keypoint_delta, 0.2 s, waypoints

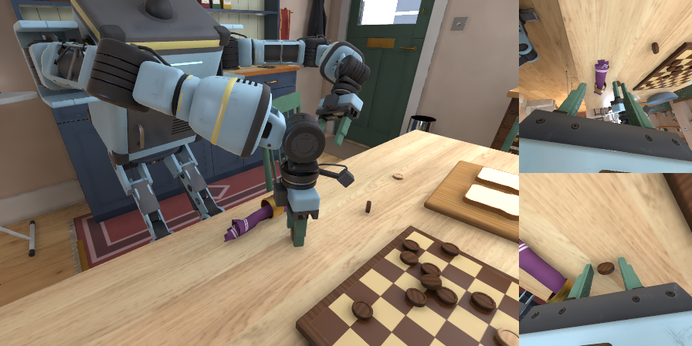R 72 366 419, 0 100 1, 14 1 -99, 46. L 175 254 645, -38 74 -56, 56 -30 -77, 67. Base. Camera 388, 0 48 88, 100 1 0

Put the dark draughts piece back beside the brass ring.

R493456498500500499500499499 L500501501499498498499499498 B500500500
